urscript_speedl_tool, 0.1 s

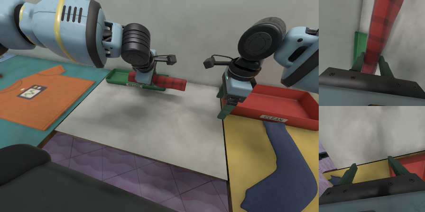R 214 301 269, -1 100 0, 28 0 96, 90. L -29 294 409, 14 84 53, -21 54 -81, 41. Base. Head 17 49. Camera 413, 0 75 66, 100 0 0

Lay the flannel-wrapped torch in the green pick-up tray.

speedl(in_tool([0.000, 0.000, 0.000, 0.00, 0.00, 0.00]), a=5) # right
rq_move(46) # right
speedl(in_tool([-0.142, -0.131, 0.090, 0.12, -0.08, 0.02]), a=5) # left
rq_move(182) # left
set_base([0.000, 0.000, 0.00])
set_head([0.00, 0.00])
